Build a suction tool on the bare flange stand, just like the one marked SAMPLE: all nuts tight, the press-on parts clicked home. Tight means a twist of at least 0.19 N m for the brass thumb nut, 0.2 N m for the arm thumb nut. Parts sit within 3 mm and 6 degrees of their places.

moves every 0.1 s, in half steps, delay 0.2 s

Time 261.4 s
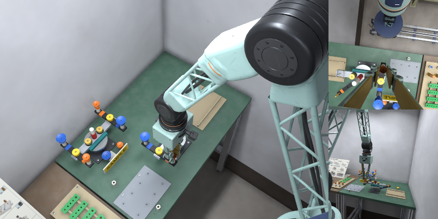C557 R506786386500600499440499420025e553600349

hold
hold
hold
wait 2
R500492500
R500472500
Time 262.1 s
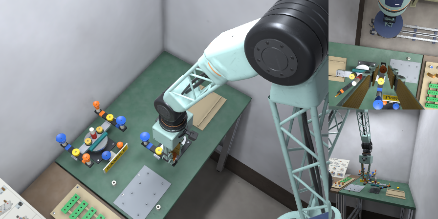C557 R506786386500600499440499420035e553600349

R500456514500502500503
R496454548500504500500
R491466583500512500500
R487484610499526498500
R486496623501538497500
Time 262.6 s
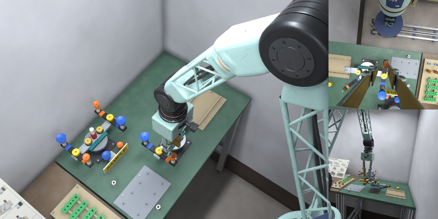C557 R505777393500600499438499421038e558597347

R484504631502546499500
R487502629504550499500
R487502629504552499500
R486502630504550499500
R486502630506550501500
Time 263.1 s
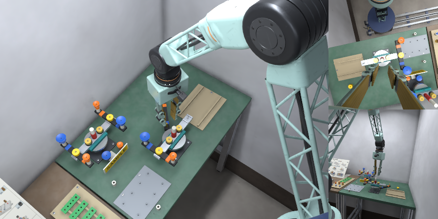C557 R501776428500600497411499454038e554607368

R487504629507546500500
R486508627507534500500
R488530612506522501500
R493572572
R497608536
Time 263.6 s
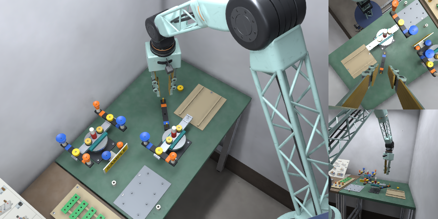C557 R497776458500600498401500485038e551616383

R498622511
R499612503
R500592500
R500562500
R502532499
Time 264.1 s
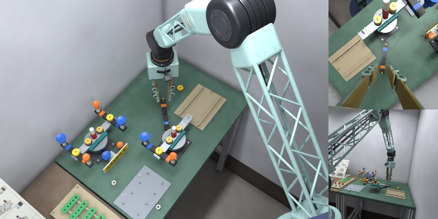C557 R497805465500600498401500488038e542633400

R502514499
hold
hold
hold
R498514501
